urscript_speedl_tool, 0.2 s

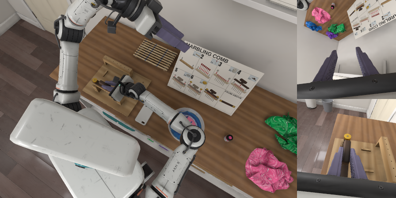R -229 843 441, -70 58 42, 51 0 86, 19. L 102 425 373, 77 63 -5, -16 27 95, 52. Base. Camera 993, 0 92 39, 100 0 0

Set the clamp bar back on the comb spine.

speedl(in_tool([0.011, -0.005, -0.011, 0.00, 0.00, 0.00]), a=5) # right
rq_move(254) # right
speedl(in_tool([0.000, 0.000, 0.000, 0.00, 0.00, 0.00]), a=5) # left
rq_move(151) # left
set_base([0.000, 0.000, 0.00])
